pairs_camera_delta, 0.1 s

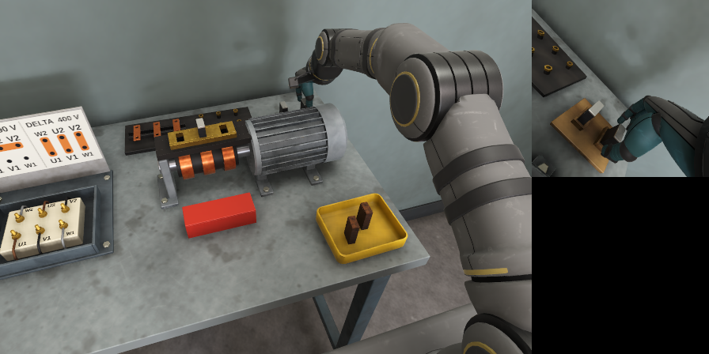R 88 -172 861, 1 69 72, -26 -70 67, 27, tips 12 12 105, 12 66 105, 5 37 62. Base. Camera 1356, -1 -69 -72

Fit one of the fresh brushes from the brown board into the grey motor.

position x=+1 y=-1 z=+0 grip=-5 thumb thumb_x=+0 thumb_y=+4 thumb_z=+0 index index_x=+0 index_y=-4 index_z=+0 middle middle_x=+0 middle_y=+0 middle_z=+0 | base forward=+0 left=+0 turn_left=+0.0
